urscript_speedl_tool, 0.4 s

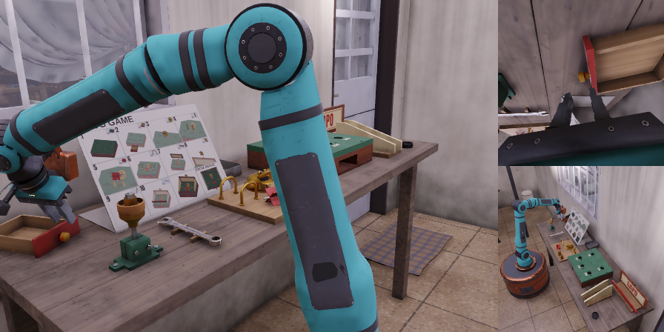R -440 368 899, 15 87 48, -95 0 30, 32. Base. Camera 1224, -1 28 96, 100 3 0

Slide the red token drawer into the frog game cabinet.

speedl(in_tool([-0.007, 0.028, 0.007, 0.00, 0.00, 0.00]), a=5)
rq_move(182)
set_base([0.000, 0.000, 0.000])
